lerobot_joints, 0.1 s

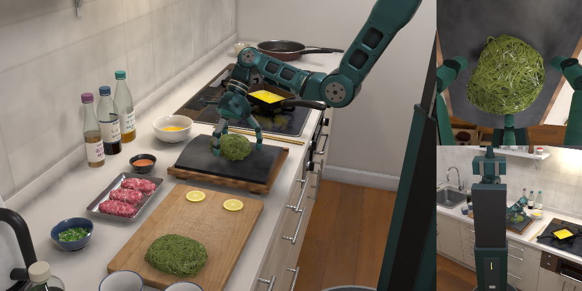R joints 42 17 87 39 -94 107, 430 -227 79, 0 0 -100, -80 -60 0, 130, tips 0 -74 152, 63 36 152, -64 37 153. Torso joints 811. Base. Camera 722 943 681, -18 -87 -45, -98 21 0
{"j1.pos": 42.5, "j2.pos": 17.3, "j3.pos": 86.8, "j4.pos": 39.1, "j5.pos": -93.8, "j6.pos": 107.2, "grip.pos": 88, "thumb_x.pos": 0.0, "thumb_y.pos": -73.5, "thumb_z.pos": 151.9, "index_x.pos": 63.1, "index_y.pos": 36.5, "index_z.pos": 152.5, "middle_x.pos": -63.7, "middle_y.pos": 36.8, "middle_z.pos": 152.6, "t1.pos": 811.1, "forward.pos": 0.0, "left.pos": 0.0, "turn_left.pos": 0.0}

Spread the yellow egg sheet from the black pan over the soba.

{"j1.pos": 42.5, "j2.pos": 17.4, "j3.pos": 88.0, "j4.pos": 39.2, "j5.pos": -94.9, "j6.pos": 108.1, "grip.pos": 88, "thumb_x.pos": 0.0, "thumb_y.pos": -73.4, "thumb_z.pos": 152.0, "index_x.pos": 63.0, "index_y.pos": 36.5, "index_z.pos": 152.6, "middle_x.pos": -64.0, "middle_y.pos": 36.4, "middle_z.pos": 152.4, "t1.pos": 811.2, "forward.pos": -0.1, "left.pos": 0.0, "turn_left.pos": 0.0}
